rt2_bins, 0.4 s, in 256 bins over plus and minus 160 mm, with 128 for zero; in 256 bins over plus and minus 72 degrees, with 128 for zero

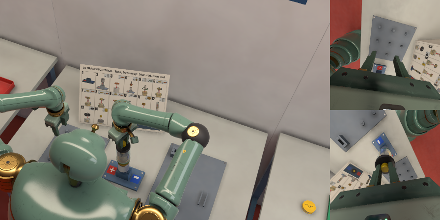R 405 -5 271, 0 0 -100, -92 39 0, 20. L 403 279 223, 0 0 -100, 100 -2 0, 50. Base. Camera -391 -360 1641, 59 15 -79, 33 -94 7

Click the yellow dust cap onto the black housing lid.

0 129 128 124 128 128 128 227 128 128 128 128 128 128 139 128 128 128
